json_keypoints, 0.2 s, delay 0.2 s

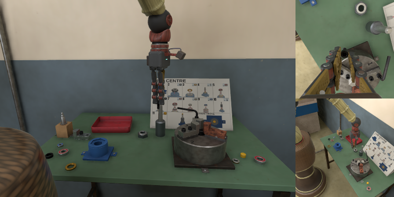R 571 -267 977, 1 -1 -100, 97 -23 1, 15. Base. Camera -81 -373 1168, 93 22 -28, 23 -97 -1
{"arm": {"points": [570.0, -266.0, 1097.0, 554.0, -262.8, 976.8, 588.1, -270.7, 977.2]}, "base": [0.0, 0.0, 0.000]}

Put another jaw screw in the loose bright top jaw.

{"arm": {"points": [576.4, -162.8, 1096.8, 562.4, -160.8, 976.8, 591.5, -165.1, 976.9]}, "base": [0.1, 0.0, 0.000]}
